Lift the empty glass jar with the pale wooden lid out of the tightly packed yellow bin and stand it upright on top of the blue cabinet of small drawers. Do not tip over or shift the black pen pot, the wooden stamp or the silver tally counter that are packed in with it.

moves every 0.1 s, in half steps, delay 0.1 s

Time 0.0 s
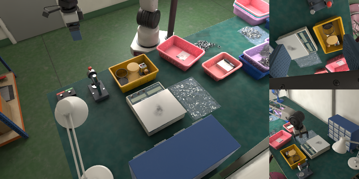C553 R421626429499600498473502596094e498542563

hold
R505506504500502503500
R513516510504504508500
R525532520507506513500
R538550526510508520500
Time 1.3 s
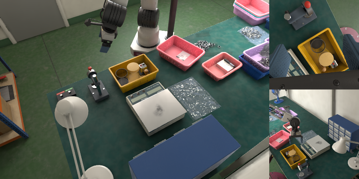C553 R446658446454588509487483598094e508542575

R562576538492490527500
R563576536490488525500
R563576536489484521500
R563574536488482519500
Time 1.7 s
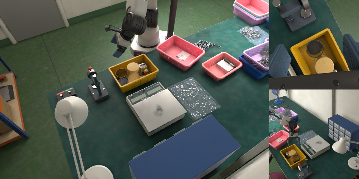C553 R459674454437578501483485597094e511544579

R565576537488480516500
R566578536486478512500
R564576534487478507500
R563574533488478506500
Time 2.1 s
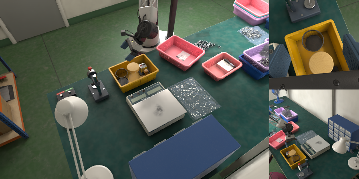C553 R472690462430570484470492595094e513547583

R557566531489478501500
R548556527490480500500
R537544521494486498500
R527532514497490498500
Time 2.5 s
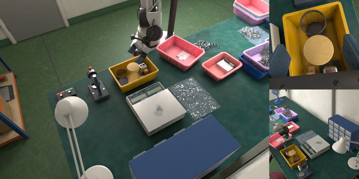C553 R483702467433567469456498590094e513551586

R515518507498494499500
hold
R502500501
hold
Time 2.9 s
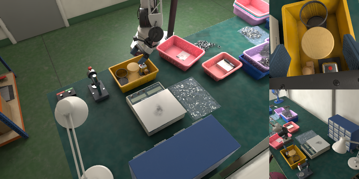C553 R486706469434567466453500588094e513552586

R500500500
R500504500
R498518499
R496536499
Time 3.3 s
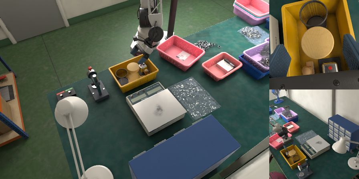C553 R486706469434567466453500588094e513552586

R493558500498500499500
R491572498
R491576498
R492570497
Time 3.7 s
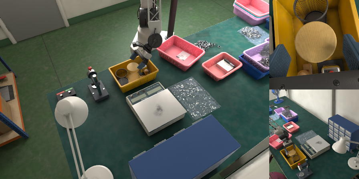C553 R485719469434567465453500588094e514556577

R492560497500498500500
R494550498
R497536498
R498526499
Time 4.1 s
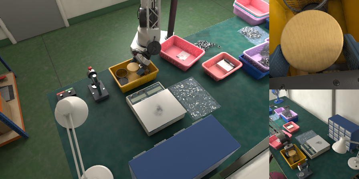C553 R483731468435567465453500588094e514562565

hold
R498504499
hold
R500500500
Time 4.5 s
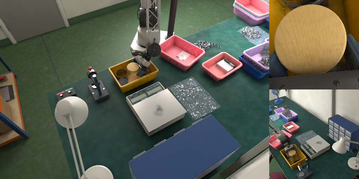C553 R483733468435567465453500588094e514563562

R500500500500500500472
hold
hold
hold
hold
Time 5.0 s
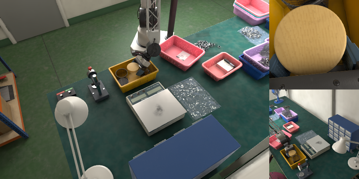C553 R483733468435567465453500588083e514563562

hold
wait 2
R500484500
R500466500
R500440500
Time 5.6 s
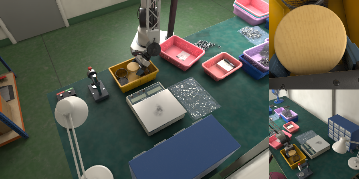C553 R483731468435567465453500588083e514563563

R502420501
R500400500
R500390500
R501384496
